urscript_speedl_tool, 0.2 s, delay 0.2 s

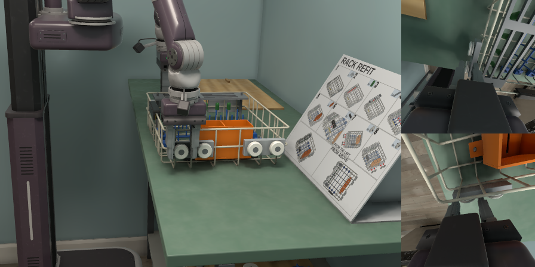R -26 400 1090, 0 100 2, 98 0 20, 43. L -92 356 1517, 0 100 0, 20 0 -98, 20. Base. Camera 459, 1 31 95, 100 -4 0

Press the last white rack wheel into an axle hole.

speedl(in_tool([-0.070, -0.007, -0.165, 0.01, -0.04, 0.00]), a=5) # right
rq_move(137) # right
speedl(in_tool([0.070, -0.046, -0.181, 0.00, 0.00, 0.00]), a=5) # left
rq_move(202) # left
set_base([0.000, 0.000, 0.00])
